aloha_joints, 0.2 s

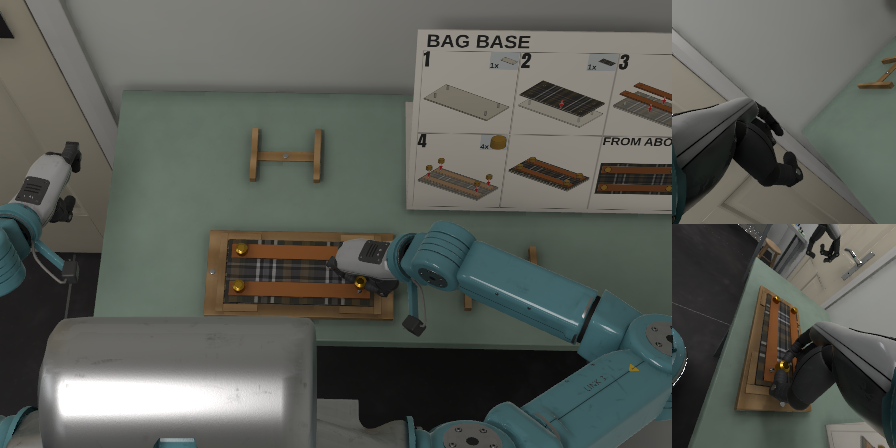R joints 56 56 -77 119 62 -46 -3, 392 -140 40, 0 0 -100, 42 91 0, 5, tips 18 32 107, 18 60 108, 7 45 63. L joints 38 70 -56 125 4 -44 72, 504 274 119, 41 -7 -91, -89 16 -42, 19, tips 17 -23 106, 17 -70 108, 6 -43 74. Torso joints 308. Base. Camera -52 -124 1310, 39 2 -92, 3 -100 -1
[0.662, 1.225, -0.985, 2.185, 0.073, -0.765, 1.250, 0.19, 0.017, -0.023, 0.106, 0.017, -0.070, 0.108, 0.006, -0.043, 0.074, 0.979, 0.971, -1.338, 2.082, 1.081, -0.797, -0.052, 0.05, 0.018, 0.032, 0.107, 0.018, 0.060, 0.108, 0.007, 0.045, 0.063, 0.308, 0.000, 0.000, 0.000]

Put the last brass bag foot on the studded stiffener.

[0.662, 1.225, -0.985, 2.185, 0.073, -0.765, 1.250, 0.20, 0.017, -0.023, 0.107, 0.017, -0.070, 0.107, 0.006, -0.043, 0.074, 0.965, 0.969, -1.342, 2.082, 1.062, -0.788, -0.045, 0.00, 0.018, 0.037, 0.104, 0.019, 0.053, 0.105, 0.007, 0.045, 0.063, 0.308, 0.000, 0.000, 0.000]
